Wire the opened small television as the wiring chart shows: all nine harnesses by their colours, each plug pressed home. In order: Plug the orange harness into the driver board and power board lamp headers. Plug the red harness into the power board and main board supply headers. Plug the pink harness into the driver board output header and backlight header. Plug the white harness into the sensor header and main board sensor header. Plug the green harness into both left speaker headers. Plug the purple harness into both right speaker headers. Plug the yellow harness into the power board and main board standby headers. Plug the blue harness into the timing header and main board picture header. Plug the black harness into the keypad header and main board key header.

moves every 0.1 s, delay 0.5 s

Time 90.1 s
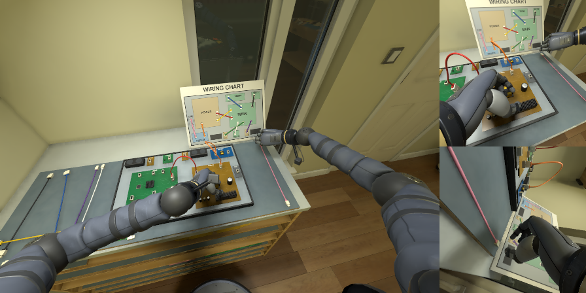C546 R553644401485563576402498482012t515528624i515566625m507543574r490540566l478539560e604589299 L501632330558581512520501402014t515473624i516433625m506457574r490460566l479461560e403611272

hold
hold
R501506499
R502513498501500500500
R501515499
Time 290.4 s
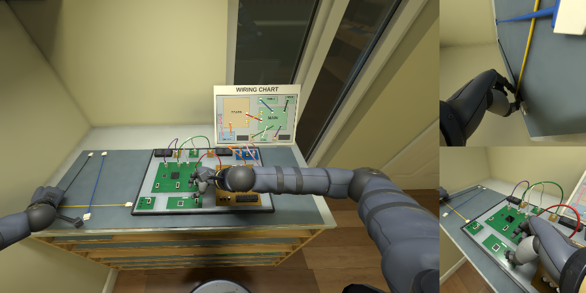C546 R477632326445581479464500593017t515524624i516569625m506543574r490540566l478539560e593592305 L337651321421561497504500400009t515470624i515436626m506456574r490460566l479461559e364570236

L500500499t502481494i504520492
L499498499499499499500m500500497r500500497
L498494500498497497500i503521492m500500497r500500497l501499498
L497489501497496496500m500500497l501499498
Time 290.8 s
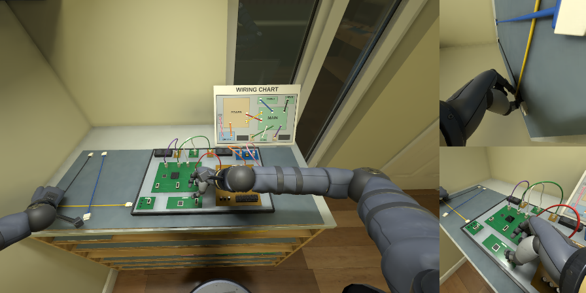C546 R477632326445581479464500593017t515524624i516569625m506543574r490540566l478539560e593592305 L337651321421561497504500400006t515469624i515440626m506456574r490460566l479461559e364570236

L495483502497495495500t502488497i500515495m500500497r500500497l501499498
L494479502497494493500t502493498i499510497m500500497r500500497l500500498
L492475503496492492500m500500497l500500498
L491472503495491491500i501509497m500500497r500499498l500500498
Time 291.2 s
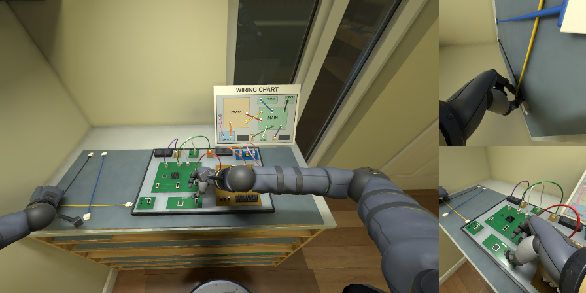C546 R477633326445581479464500593017t515524624i516569625m506543574r490540566l478539560e593592305 L337650321422563494506499400003t515467624i518441626m507456570r490460562l479460556e364570236

L490468504495490489500t501491497m500500497l500499498
L489464504494489488500e499489507
L491462504494489488500m500499499r499499499
L494460503494489489500t501490498i501510497
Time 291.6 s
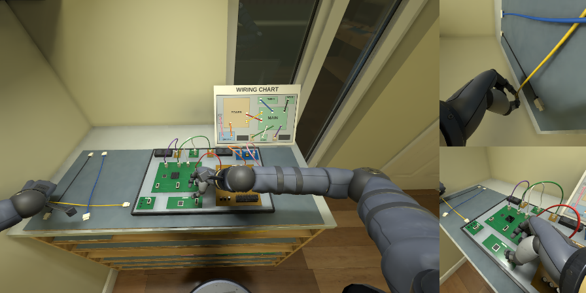C546 R477632326445581479464500593017t515524624i516569625m506543574r490540566l478539560e593592305 L334640322431570482517492402005t516469624i516441626m507456566r490460558l479459553e363566236

L499461500494491491500t501491498i501509497r500499499
L503460498495492492500r500499499
L508460495496493494500
L512459494496495496500t501489497i502511497
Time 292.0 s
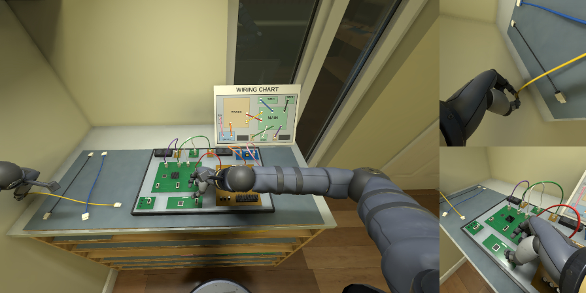C546 R477632326445581479464500593017t515524624i516569625m506543574r490540566l478539560e593592305 L331627323446578468528481406005t516468624i516441626m507456563r490459557l478459551e363562238

L517459492497497498500t501490497i502510497
L522460491498498499500t501488497i502512496
L528461490t501487496i502514495
L533463490501500499500t501485495i502516494
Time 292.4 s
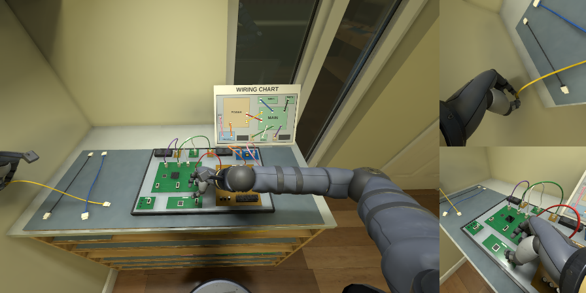C546 R477632326445581479464500593017t515524624i516569625m506543574r490540566l478539560e593592305 L333608321461581456537470412005t516468624i516441626m507455563r490458556l478459551e363560241

L536467492503500498500t502483494i503517493
L538470493505500497500t502481494i503519493
L540473496508500496500
L541476497509499494500
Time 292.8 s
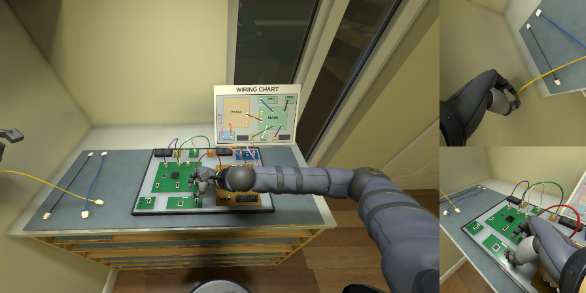C546 R477632326445581479464500593017t515524624i516569625m506543574r490540566l478539560e593592305 L344590317464581453538467414005t516468624i516441626m507455563r490458556l478458551e363557241

L542479499511499492500i504519492
L543481501513499491500
L544484502515499490500
L545486503516499489500e501496495
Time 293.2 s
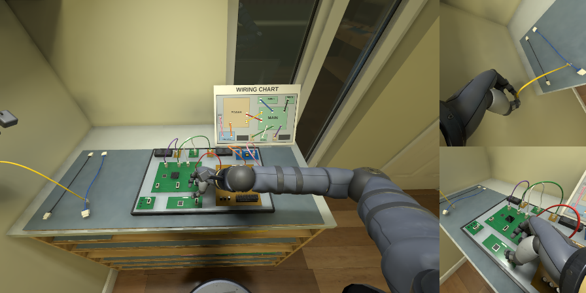C546 R477632326445581479464500593017t515524624i516569625m506543574r490540566l478539560e593592305 L358579315466585460537473411004t516467624i516441626m507455563r490458556l478459551e363555239

L545488504515499489500e500496498
L546489505514499489500e500498503
L546492507512499490500e502499511
L546495509509499492500t503485495i500517494m500500499e503499520
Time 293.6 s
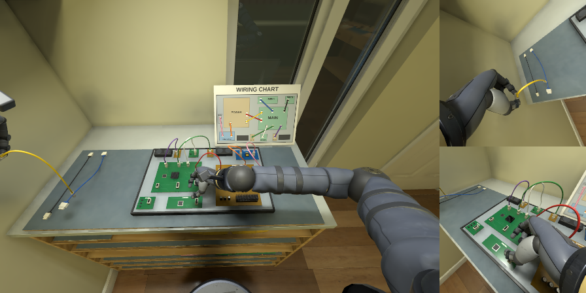C546 R477632326445581479464500593017t515524624i516569625m506543574r490540566l478539560e593592305 L380570315480596480535488407004t515467624i519441626m507455563r490458556l478459551e363554238

L545498511506499494500t503487496i499515495r500499499
L543500512504499495500t503492498i499509497
L540502512503500497500t503490497i501511496
L536503511501500498500t501492498i501509497
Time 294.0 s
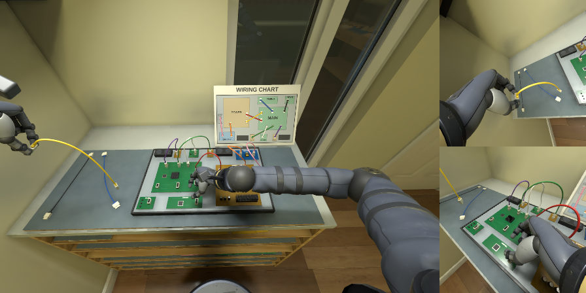C546 R477632326445581479464500593017t515524624i516569625m506543574r490540566l478539560e593592305 L400566319494600499535501407004t515467624i519441626m507455563r490458556l478459551e363553240

L531505511499500499500
L526506511498500500500
L521506509497500500500
L516505507497500501500e510494518
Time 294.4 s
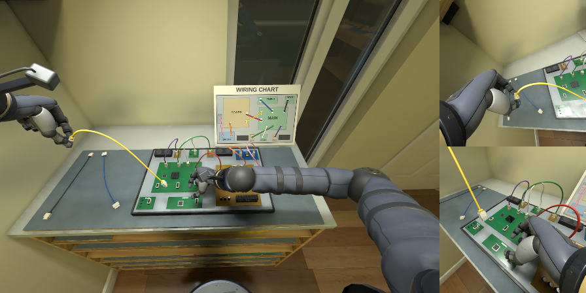C546 R477633326445581479464500593017t515524624i516569625m506543574r490540566l478539560e593592305 L418567324500600505536505407005t517468624i516441626m507455562r490457556l478458551e366553254

R501499499 L511503505498500501500e506489510
L507502503t499491497e503493505
L503501501e502497502
hold
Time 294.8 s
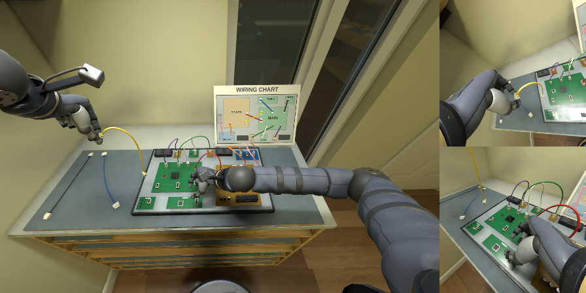C546 R477633326445581479464500593017t515524624i516569625m506543574r490540566l478539560e593592305 L428569328501600502537502407005t517468625i516441626m507455562r490457556l478458551e372554268

hold
hold
hold
hold
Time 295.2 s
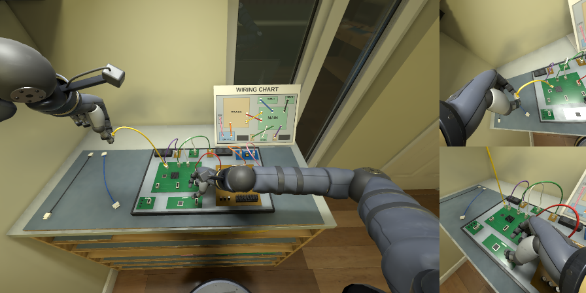C546 R477632326445581479464500593017t515524624i516569625m506543574r490540566l478539560e593592305 L432570329500600500537501407005t516468624i516441626m507455562r490457556l478458551e373550271

L500500500499500500500
hold
L500500500500500500500
hold
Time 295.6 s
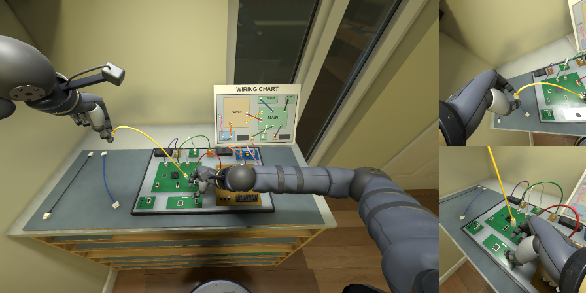C546 R477632326445581479464500593017t515524624i516569625m506543574r490540566l478539560e593592305 L432569329500600501537501407005t516468624i516441626m507455562r490457556l478458551e374550271

hold
hold
hold
hold
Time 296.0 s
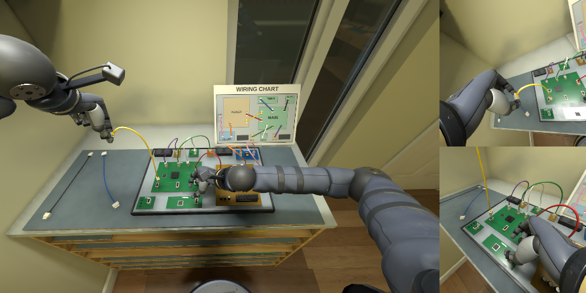C546 R477632326445581479464500593017t515524624i516569625m506543574r490540566l478539560e593592305 L431570329500600500536500407005t516468624i516441626m507455562r490457556l478458551e374550271

hold
hold
hold
hold
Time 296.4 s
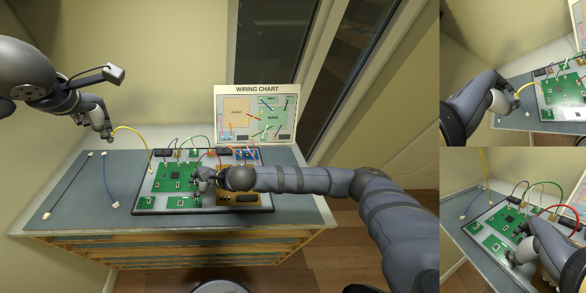C546 R477632326445581479464500593017t515524624i516569625m506543574r490540566l478539560e593592305 L431570329500600500537500407005t516468624i516441626m507455562r490457556l478458551e374550271

hold
hold
hold
Lt499491498m500500501
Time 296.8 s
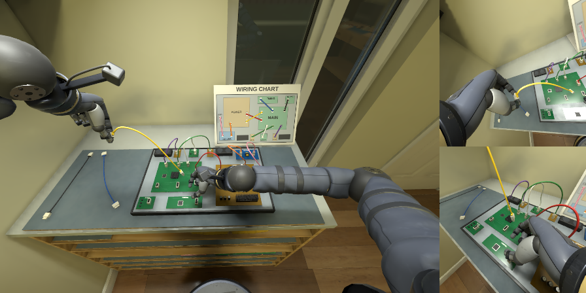C546 R477632326445581479464500593017t515524624i516569625m506543574r490540566l478539560e593592305 L431570329500600500537500407005t516468624i516441626m507455562r490457556l478458551e374550271

hold
hold
hold
hold
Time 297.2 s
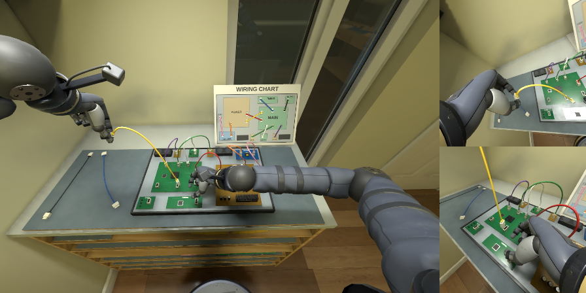C546 R477632326445581479464500593017t515524624i516569625m506543574r490540566l478539560e593592305 L431570329500600500537500407005t516468624i516441626m507455562r490457556l478458551e374550271

hold
hold
hold
hold
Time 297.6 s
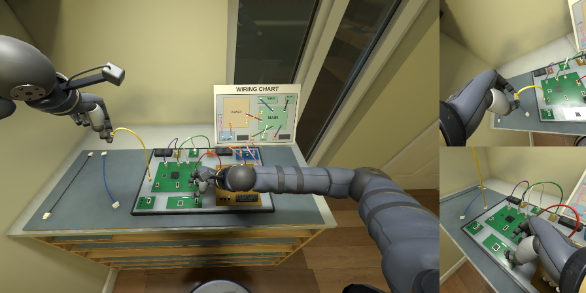C546 R477632326445581479464500593017t515524624i516569625m506543574r490540566l478539560e593592305 L431570329500600500537500407005t515468624i516441626m507455563r490457556l478458551e374550271

hold
hold
hold
hold
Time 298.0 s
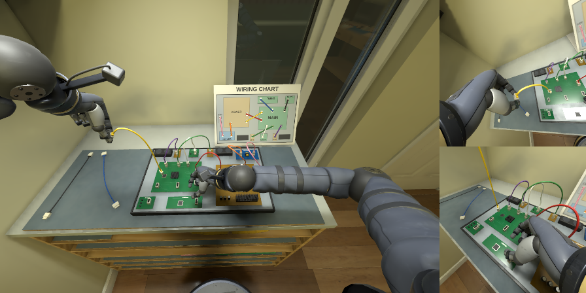C546 R477632326445581479464500593017t515524624i516569625m506543574r490540566l478539560e593592305 L431570329500600500537500407005t514468624i516441626m507455563r490457556l478458551e374550271

hold
hold
hold
Lt502491497
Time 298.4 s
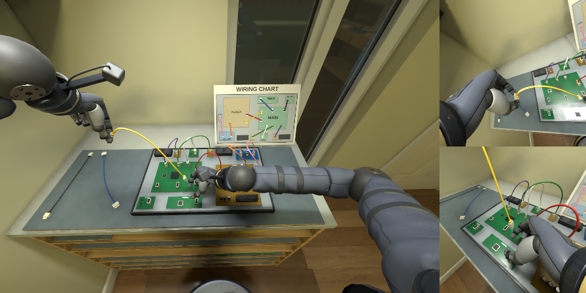C546 R477632326445581479464500593017t515524624i516569625m506543574r490540566l478539560e593592305 L431570329500600500537500407005t514468624i516441626m507455563r490457556l478458551e374550271

hold
hold
hold
hold
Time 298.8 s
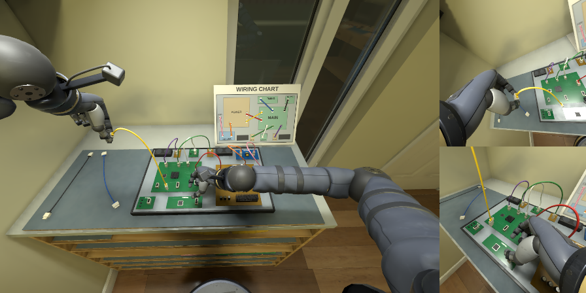C546 R477632326445581479464500593017t515524624i516569625m506543574r490540566l478539560e593592305 L431570329500600500537500407005t514468624i516441626m507455563r490457556l478458551e374550271

hold
hold
hold
hold
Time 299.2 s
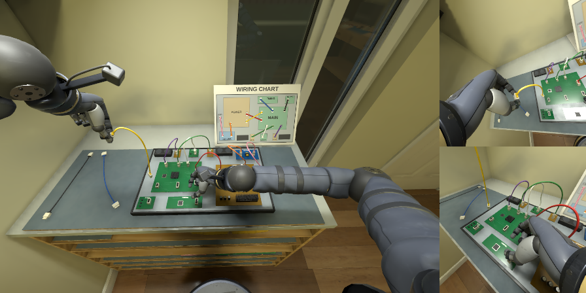C546 R477632326445581479464500593017t515524624i516569625m506543574r490540566l478539560e593592305 L431570329500600500537500407005t515468624i516441626m507455563r490457556l478458551e374550271

hold
hold
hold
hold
